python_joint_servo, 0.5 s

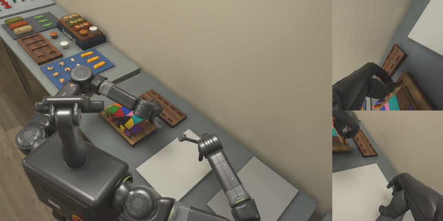R joints 121 84 -104 133 76 -68 43, 392 -299 112, 0 1 -100, 98 18 0, 34, tips 15 13 124, 15 81 126, 6 43 74, -10 40 66, -22 39 60. L joints 101 12 -94 106 52 -97 65, 481 5 82, 15 42 -90, -95 32 0, 2, tips 15 -38 124, 24 -54 126, 6 -56 125, -10 -42 56, -22 -42 51. Torso joints 252. Base. Camera -225 -393 986, 63 28 -73, 47 -88 6
right.servo_j([2.104, 1.465, -1.816, 2.327, 1.330, -1.194, 0.747])
right.gripper.move(0.034)
right.move_thumb(0.015, 0.013, 0.124)
right.move_index(0.015, 0.081, 0.126)
right.move_middle(0.006, 0.043, 0.074)
right.move_ring(-0.010, 0.040, 0.066)
right.move_little(-0.022, 0.039, 0.060)
left.servo_j([1.765, 0.216, -1.647, 1.853, 0.915, -1.696, 1.131])
left.gripper.move(0.002)
left.move_thumb(0.015, -0.038, 0.124)
left.move_index(0.024, -0.054, 0.126)
left.move_middle(0.006, -0.056, 0.125)
left.move_ring(-0.010, -0.042, 0.056)
left.move_little(-0.022, -0.042, 0.051)
torso.move(0.252)
base.move(0.000, 0.000, 0.000)

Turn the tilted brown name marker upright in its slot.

right.servo_j([2.102, 1.463, -1.817, 2.327, 1.327, -1.192, 0.750])
right.move_little(-0.021, 0.039, 0.060)
left.servo_j([1.791, 0.107, -1.738, 1.806, 0.883, -1.792, 1.113])
left.gripper.move(0.000)
left.move_thumb(0.016, -0.049, 0.121)
left.move_index(0.022, -0.047, 0.123)
left.move_middle(0.006, -0.051, 0.123)
left.move_ring(-0.010, -0.041, 0.057)
left.move_little(-0.021, -0.041, 0.052)
